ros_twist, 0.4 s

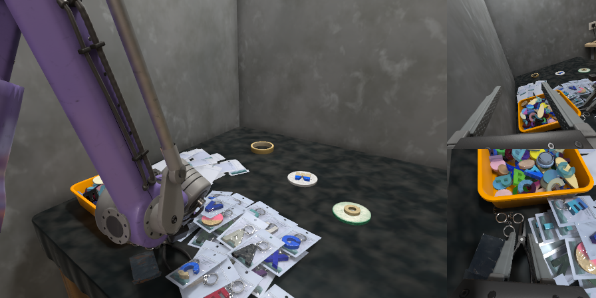R 354 -296 16, 49 28 -83, 49 -87 0, 23. L 428 12 323, 66 -75 -8, -75 -63 -21, 80. Camera -191 -403 451, 92 -6 -38, -8 -100 -4

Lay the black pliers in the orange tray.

right_twist: {linear: {x: 0.000, y: 0.000, z: 0.000}, angular: {x: 0.00, y: 0.00, z: 0.00}}
right_gripper: {position: 0.009}
left_twist: {linear: {x: 0.000, y: 0.000, z: 0.000}, angular: {x: 0.00, y: 0.00, z: 0.00}}
left_gripper: {position: 0.080}
